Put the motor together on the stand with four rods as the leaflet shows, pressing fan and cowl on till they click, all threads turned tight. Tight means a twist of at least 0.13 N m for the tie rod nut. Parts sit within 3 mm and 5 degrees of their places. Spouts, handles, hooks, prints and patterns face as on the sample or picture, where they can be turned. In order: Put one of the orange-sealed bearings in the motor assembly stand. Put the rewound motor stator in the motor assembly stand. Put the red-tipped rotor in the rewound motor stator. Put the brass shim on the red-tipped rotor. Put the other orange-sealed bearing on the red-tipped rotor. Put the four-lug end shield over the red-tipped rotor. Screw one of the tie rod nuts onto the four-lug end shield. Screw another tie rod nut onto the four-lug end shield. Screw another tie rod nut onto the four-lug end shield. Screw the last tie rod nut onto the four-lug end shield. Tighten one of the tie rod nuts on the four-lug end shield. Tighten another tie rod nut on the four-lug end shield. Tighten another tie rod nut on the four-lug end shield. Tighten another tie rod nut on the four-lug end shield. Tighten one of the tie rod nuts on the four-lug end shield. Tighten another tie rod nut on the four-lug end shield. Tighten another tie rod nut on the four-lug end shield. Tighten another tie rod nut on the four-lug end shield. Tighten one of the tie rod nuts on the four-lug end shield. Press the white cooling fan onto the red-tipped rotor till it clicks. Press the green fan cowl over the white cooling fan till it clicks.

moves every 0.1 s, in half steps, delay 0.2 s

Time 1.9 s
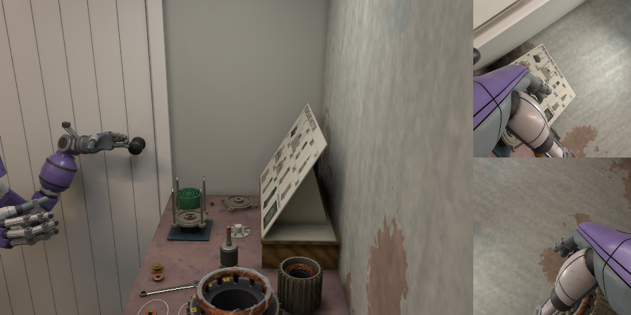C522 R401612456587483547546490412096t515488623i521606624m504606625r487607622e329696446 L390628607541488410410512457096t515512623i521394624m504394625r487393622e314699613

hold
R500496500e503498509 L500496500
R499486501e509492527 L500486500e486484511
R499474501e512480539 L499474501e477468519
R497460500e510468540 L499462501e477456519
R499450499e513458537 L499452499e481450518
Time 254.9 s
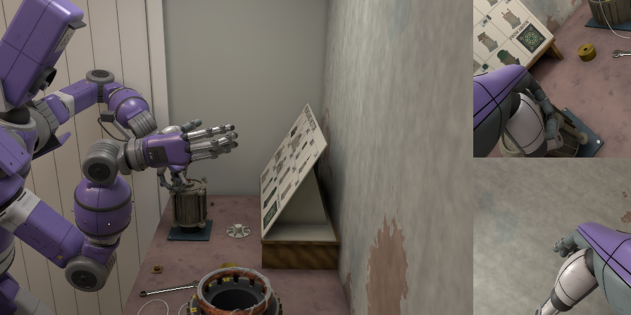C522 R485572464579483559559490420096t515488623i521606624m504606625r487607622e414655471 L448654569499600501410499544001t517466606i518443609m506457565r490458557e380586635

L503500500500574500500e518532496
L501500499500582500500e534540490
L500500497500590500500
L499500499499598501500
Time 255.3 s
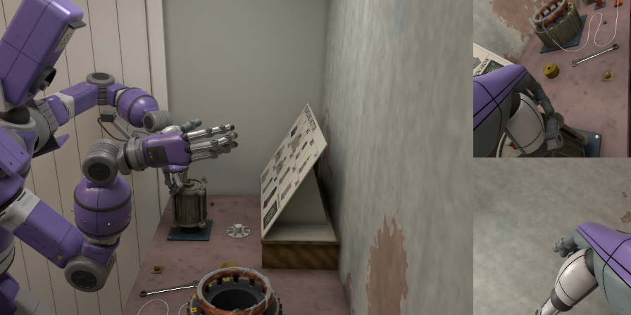C522 R485572464579482559559490419096t515488623i521606624m504606625r487607622e414655471 L449654568500600500445500583001t518466606i519443609m506456563r490457556e381589635

L499500499500606503500
L499500499500610503500
L499500499500610503500
L499500499500610500500e579502438
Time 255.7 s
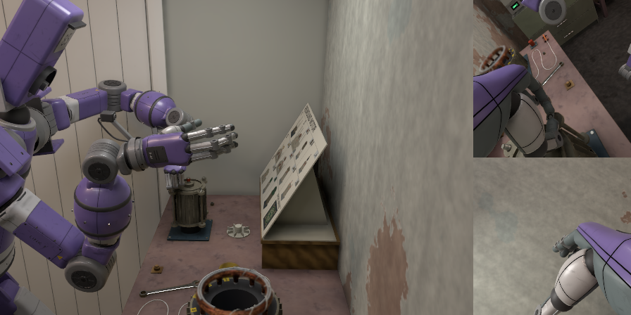C522 R485572464579483559558490419096t515488623i521606624m504606625r487607622e414655471 L448654568500600500512500599001t518466606i519443609m506456563r490457556e394594630

L497500500500610500500e572490437
L497500500501608501500
L497498500504610502500e554490441
L499498501503610500500e542480446
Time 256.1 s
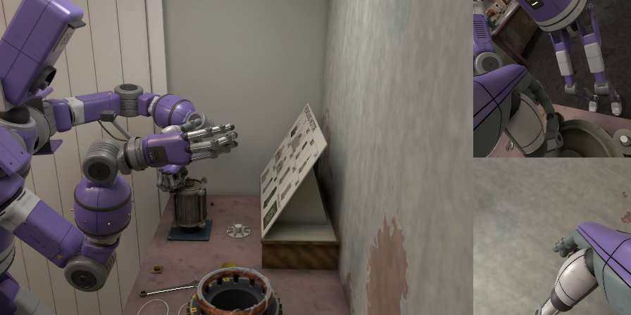C522 R485572464579482559558490419096t515488623i521606624m504606625r487607622e414655471 L448654568501600499580500560001t517466606i519443609m506456563r490457556e410594618

L499498501500608500500e532472456
L499498501501592501500e522464465
L499498501503570500500e515464472
L500498500503542500500
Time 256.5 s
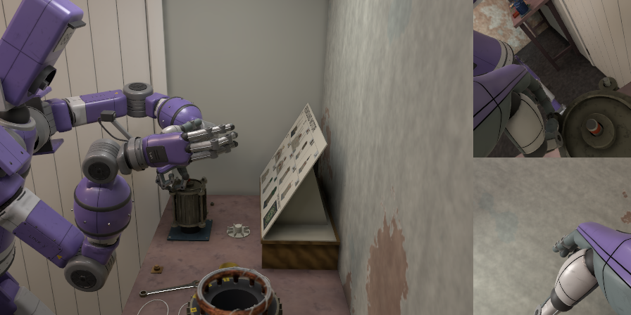C522 R485572464579482559559490419096t515488623i521606624m504606625r487607622e414655471 L447654568500600499599500483001t517466606i519443609m506456563r490457556e419591607

L500498500500518500500
L500500500
hold
Lt501494497i501508495
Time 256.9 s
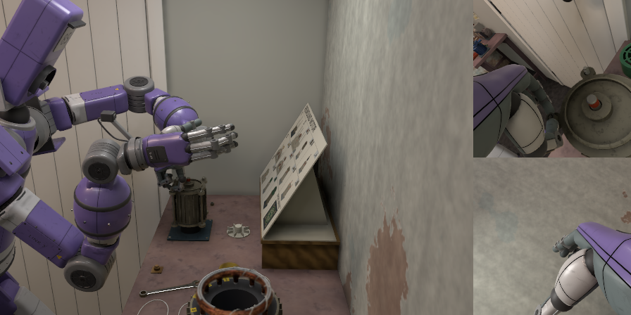C522 R485572464579482559559490420096t515488623i521606624m504606625r487607622e414655471 L447654568500600500587500450001t517466606i519443609m506456563r490457556e421586603

L500498500t500497499i500504498
Lt500501500i501500500
L500496500i500499500
L500494500t500502500i500498500
L500494500500484500500t500502500i500498500
L501498499500460500500t500504500i500496500e497500506
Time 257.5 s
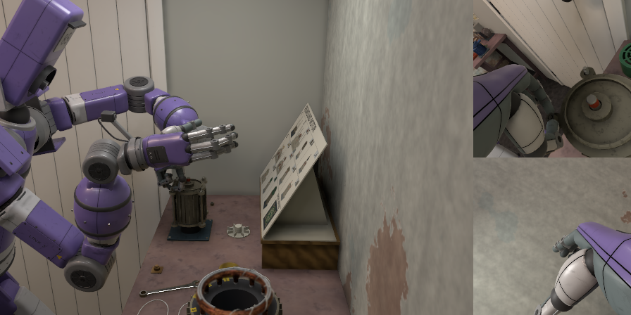C522 R485572464579482559559490420096t515488623i521606624m504606625r487607622e414655471 L447653568500600500587500450003t517467607i519442609m506456563r490457556e421586603

L501500499500432500500i499494499m500501505r500502504
L501500499500408500500t500501500i499496499m500500506r500503506e482508528
L501500499500394500500m500500506r500502508
L503500500500394500500m500500506e465510547
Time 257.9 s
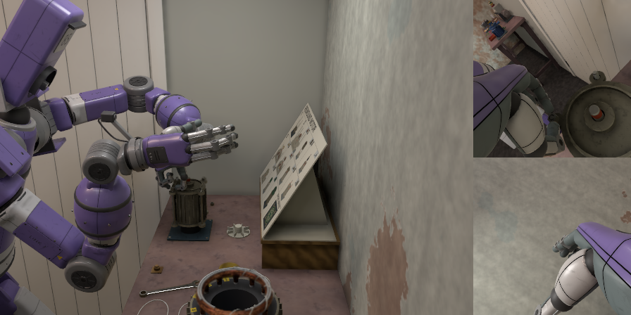C522 R485572464579483559559490420096t515488623i521606624m504606625r487607622e414655471 L447653568500600500597500476009t517471607i519438609m506456564r490458557e420587605

L503500500499394501500m500501505r500500504
L501500501499390501500e443500559
L501500501500392500500m500500502
L501500501500392500500
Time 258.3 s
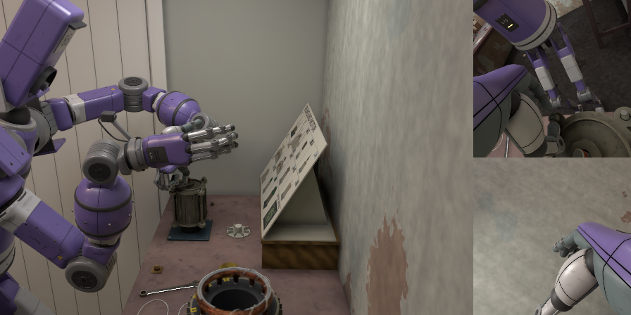C522 R485572464579483559559490420096t515488623i521606624m504606625r487607622e415655471 L448653567500600500585500552009t517471607i518436608m506457572r490460565e412589615

L500500503500392500500e421500556
L501500504499392499500
L501500501499396499500e421490542
L500500503501406499500
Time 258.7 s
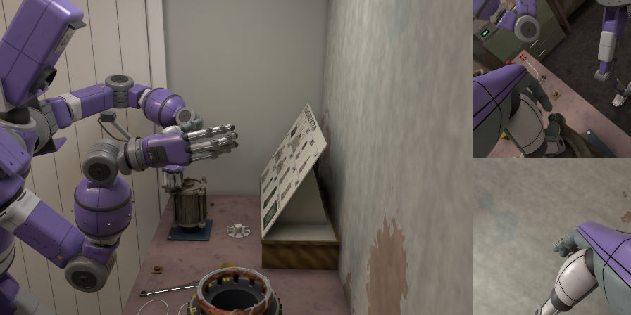C522 R485572464579482559559490420096t515488623i521606624m504606625r487607622e414655471 L448653568499600501521500598009t517471607i518436608m506457574r490460566e397588627

L500498503501412499500
L499500501499420499500
L497500500497426500500e473506512
Re501500501 L497500500499424501500e483524508
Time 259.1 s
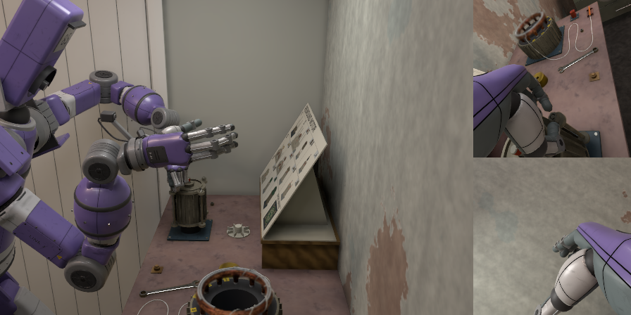C522 R485572464579482559559490420096t515488623i521606624m504606625r487607622e414655471 L449653569500600501450499587009t517471607i518436608m506457574r490460566e383586634

L500500500500420500500e496530504
Re499498501 L500500503501414499500
L500498503500408500500e537502487
L501496501500402500500
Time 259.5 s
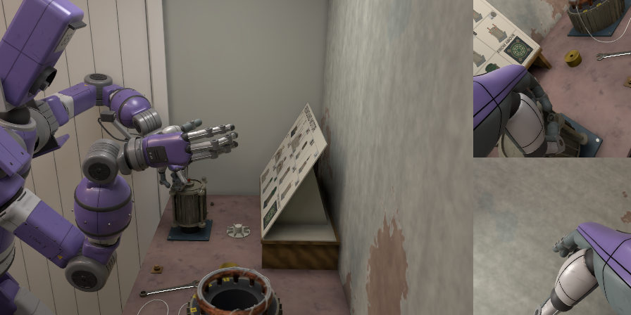C522 R485572464579482559559490420096t515488623i521606624m504606625r487607622e415655471 L448653569499600500412499547009t517471607i518436608m506457574r490460566e379590636

L500504500501398501500
L501498501501394499500
L499500501503390500500e602492436
L497502500501388501500
